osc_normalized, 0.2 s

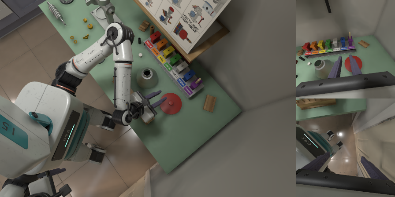R 250 -170 328, 0 0 -100, 64 -77 0, 128. L 463 300 174, 44 64 -63, 83 -56 0, 30. Camera 472 70 1063, -7 22 -97, 95 31 0

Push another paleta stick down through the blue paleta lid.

[0.000, 0.000, 0.000, 0.000, 0.000, 0.000, -1.00, -0.196, -0.185, -0.026, 0.000, 0.000, 0.000, 0.53]
